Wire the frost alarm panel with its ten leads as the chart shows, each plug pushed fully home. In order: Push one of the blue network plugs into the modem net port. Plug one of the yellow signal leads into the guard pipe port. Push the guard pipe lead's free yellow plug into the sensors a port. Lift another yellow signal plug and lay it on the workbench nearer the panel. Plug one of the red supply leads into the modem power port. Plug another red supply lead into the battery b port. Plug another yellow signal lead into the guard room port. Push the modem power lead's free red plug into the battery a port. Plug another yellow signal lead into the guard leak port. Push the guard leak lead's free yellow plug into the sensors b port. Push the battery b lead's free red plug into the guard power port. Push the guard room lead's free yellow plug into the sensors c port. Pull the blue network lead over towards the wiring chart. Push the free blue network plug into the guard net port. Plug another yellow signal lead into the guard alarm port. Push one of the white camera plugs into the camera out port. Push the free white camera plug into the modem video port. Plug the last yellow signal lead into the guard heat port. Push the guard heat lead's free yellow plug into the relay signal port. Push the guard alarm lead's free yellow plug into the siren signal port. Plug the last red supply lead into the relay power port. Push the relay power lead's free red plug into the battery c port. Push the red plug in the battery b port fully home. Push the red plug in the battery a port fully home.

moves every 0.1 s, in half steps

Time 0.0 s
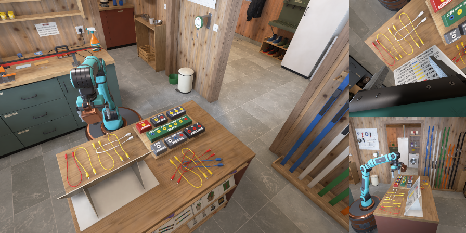C542 R408663420500600500598500522110

R498498502500500500460
R506500501498498498460
R518504498491492498460
R540510496483484495460
R564518493474474493468
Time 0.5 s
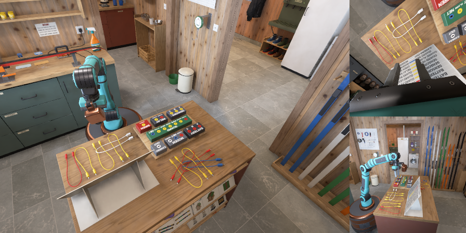C542 R412664419502600495596500527031

R593528486463464487500
R623536480453454479500
R645542478447446472500
R659544479444442467500
R666546481447442464500
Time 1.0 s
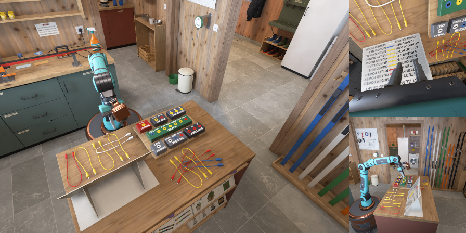C542 R435671415520593470584500555030

R666546483455446462500
R667548487464450467500
R663550488475456470500
R662552490483462479500
R660554491491468486500
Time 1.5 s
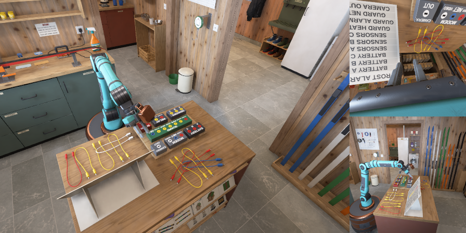C542 R472683412552577462558500581030

R660554493494472489500
R660556493496474493500
R658556493496474493500
R656556494497474495500
R656556496498472492500
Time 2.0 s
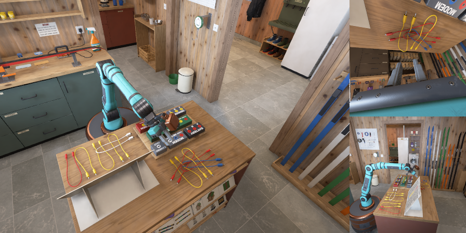C542 R504694410561574471543501590030

R656556494498472492500
R658554493498470490500
R658552493498470488500
R660550495497468486500
R660548495496466482500
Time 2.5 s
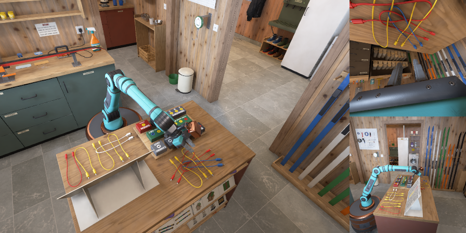C542 R537706409570569484523500597030

R660546495496464480500
R659546497497462478500
R651546497497462478500
R638548497500466480500
R614548498501472484500
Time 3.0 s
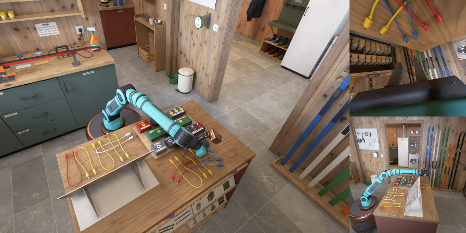C542 R568716408581559501498500600030

R590542499501478485500
R557534500500484490500
R533522501
R515514503
R505506503502498498500
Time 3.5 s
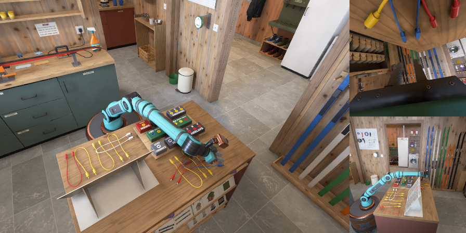C542 R578722408583555509489501599030

R500502502
R498500500
hold
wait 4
R495494503
R495492503
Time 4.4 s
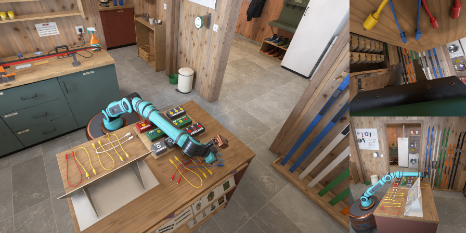C542 R578723408583555509489500599030

hold
hold
hold
R498506502
R501520504500498500500
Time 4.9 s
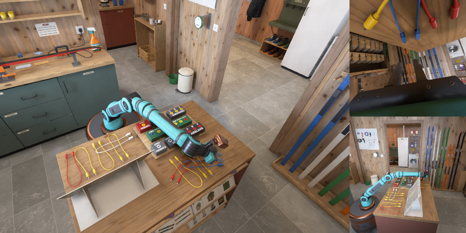C542 R578723408583555509489500599030

R501544506500496500500
R504564507500494500500
R504574507500494500500
R503572505
R501558504500496500500
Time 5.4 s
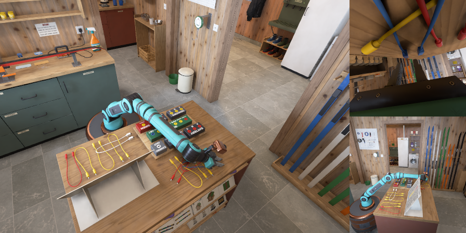C542 R579737409583555512486500599030

R498542502
R496524503
R496512501
hold
hold
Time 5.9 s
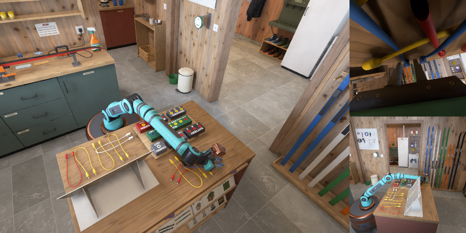C542 R579742409583555513485500599030

R498498502500500500470
R498496502
hold
hold
R498494500
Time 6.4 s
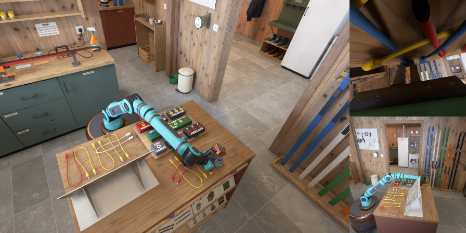C542 R579742409583555513485500599012

R498486502
R498474502
R498454502
R498440500
R496440501
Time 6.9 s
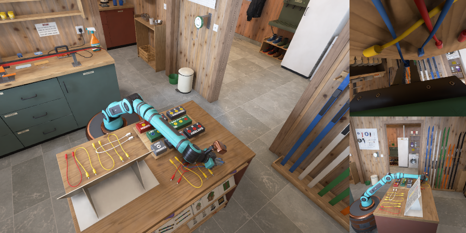C542 R579736409583555513485500599012

R496450501
R496468503500500498500
hold
hold
hold
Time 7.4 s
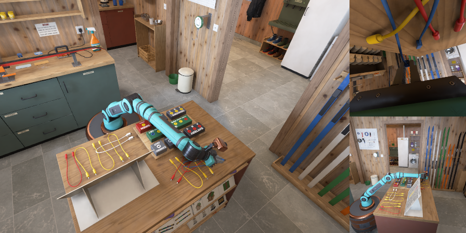C542 R579730409583554513485500599012

hold
hold
hold
hold
R496496501 B500501500
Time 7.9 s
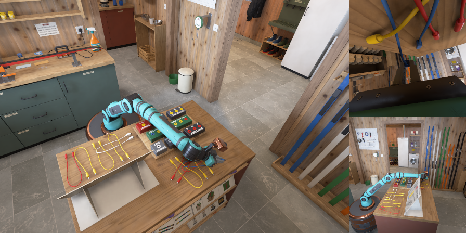C542 R579730409583554513485500599012

R492496502 B500503500
R490496500 B501504500
R488496501 B501504500
R485496499 B501504500
R484494501 B501506500
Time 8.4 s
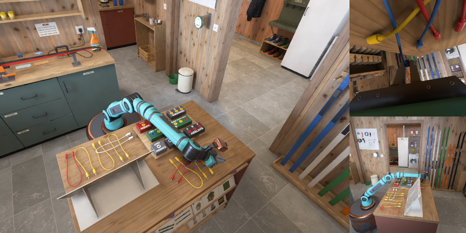C542 R579730409583554513485500599012

R482494502 B501507500
R480496502 B501508500
R476496501 B501508500
R473496499 B501509500
R473498499 B501509500
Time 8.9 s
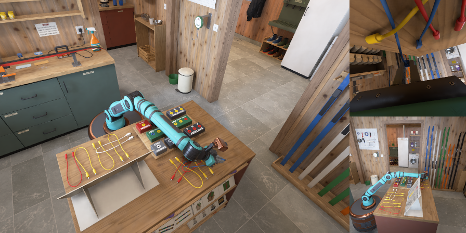C542 R579730409583554513485500599012

R471496500 B502510500
R469494500 B502511500
R469496498 B502512500
R467496501 B502513500
R465496499 B502514500
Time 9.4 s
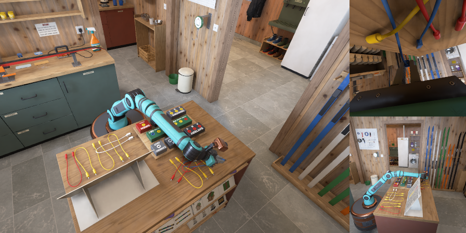C542 R580730409583554513485500599012

R463496500 B502514500
R461494498 B502514500
R459494498 B502515500
R459498498 B502516500
R459498500 B503516500
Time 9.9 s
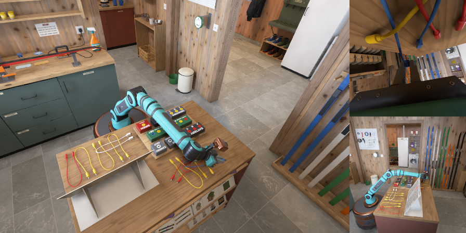C542 R580731409583554513485500599012

R457496501 B503516500
R457494499 B503516500
R455496499 B502517500
R454496497 B502517500
R453496498 B503518500
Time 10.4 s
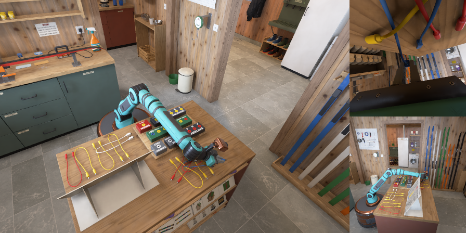C542 R580730409583554513485500599012

R453496498 B503518500
R453498498 B503518500
R453496500 B502518500
R451494500 B503518500
R453496500 B503518500
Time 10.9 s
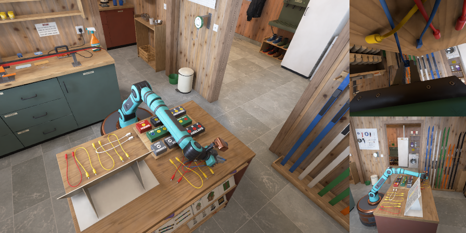C542 R580730409583554513485500599012

R453498498 B503518500
R453498498 B503518500
R451494498 B503518500
R453494498 B502518500
R453496500 B502518500
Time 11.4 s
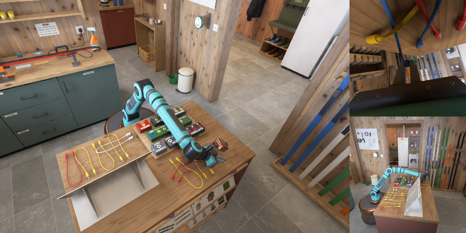C542 R580730409583554513485500599012

R455496499 B503518501
R453496498 B503517500
R454498497 B503517500
R455496499 B502517500
R457498501 B502517500
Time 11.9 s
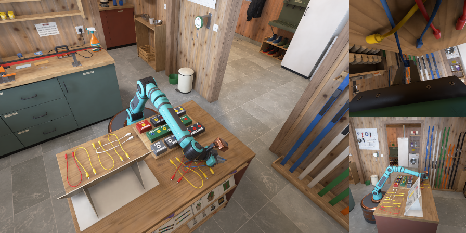C542 R580730409583554513485500599012

R459498498 B502516500
R457494499 B503515500
R459496498 B503514500
R461496500 B502514500
R463496500 B502514500
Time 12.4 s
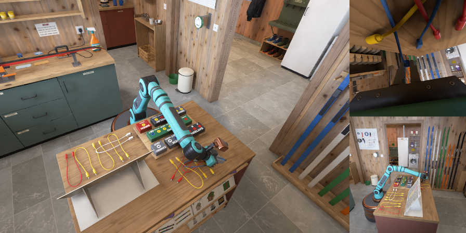C542 R580730410583554513485500599012

R465496499 B502514500
R465498499 B502513500
R467496499 B502512500
R469496500 B502511500
R471494500 B502510500
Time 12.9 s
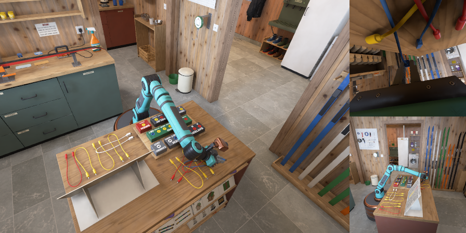C542 R580730409583554513485500599012

R473496499 B501509500
R473496499 B501509500
R475498499 B501508500
R480498500 B501508500
R482498500 B501507500
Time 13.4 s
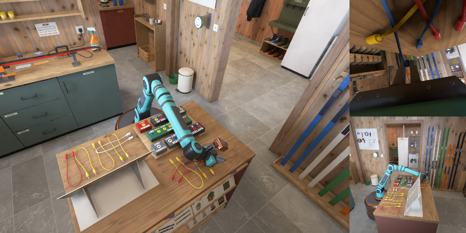C542 R580730409583554513485500599012

R484496501 B501506500
R486496501 B501504500
R486496501 B501504500
hold
R492496502 B500502500
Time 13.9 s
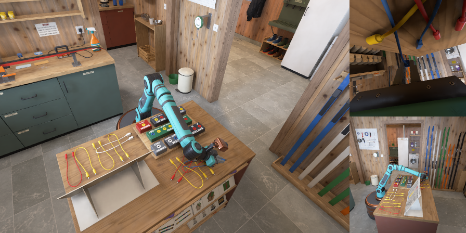C542 R580730409583554513485500599012

hold
hold
R496496501
hold
hold
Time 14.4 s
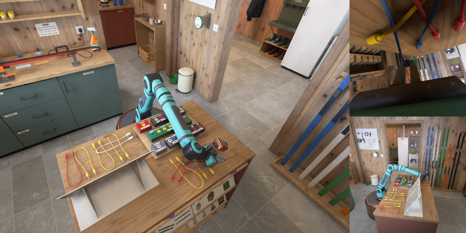C542 R579730409583554513485500599012

hold
hold
hold
hold
hold
R498492502
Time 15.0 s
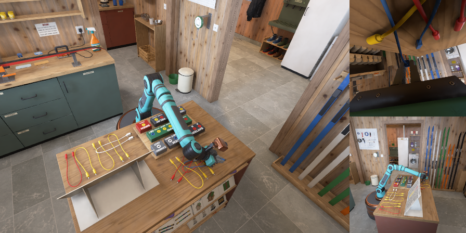C542 R579730409583554513485500599012

R498484502
R498468502
R498452502500502500500
R501430506500504500500
R502410508500506500500
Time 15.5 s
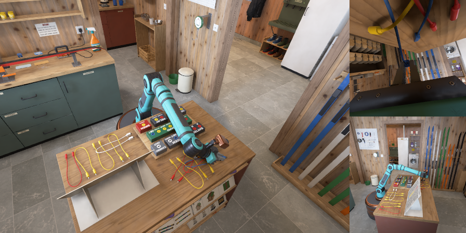C542 R580723410583554512486500599012

R504390511500510500500
R507376515500512498500
R510368516500514498500
R510360518500516498500
R510358518498516500500
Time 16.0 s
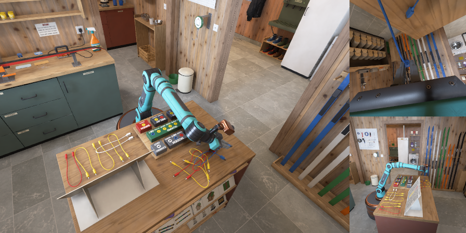C542 R582698413584554505495499600012

R508358519498516500500
R508356519498516498500
R508356519500516498500
R508358519500516498500
R508356519500516498500
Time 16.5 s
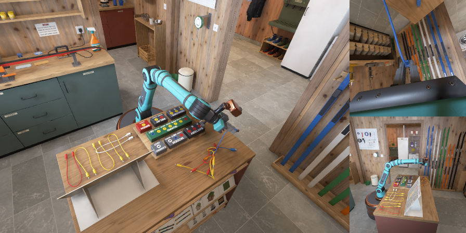C542 R584672416584554496505500600012

R508356519500516498500
R508356519500516500500
R508358519500516500500
R511360522500516500500
R516372529500516498500
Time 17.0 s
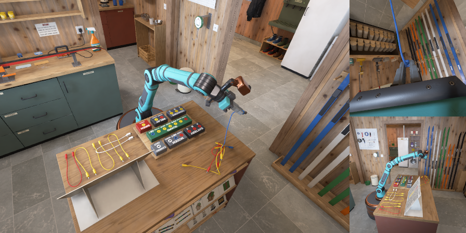C542 R586641420582555486517500599012

R523388540500514498500
R534410556498512498500
R542430571
R547454576
R544472574500502498500
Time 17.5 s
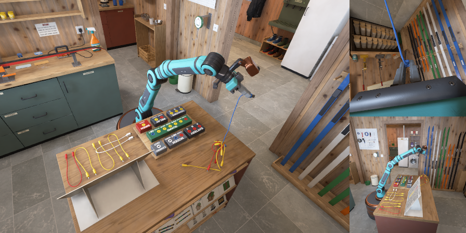C542 R594626431581554480524501597012

R535484560
R522490544
R512494526
R505494515
hold
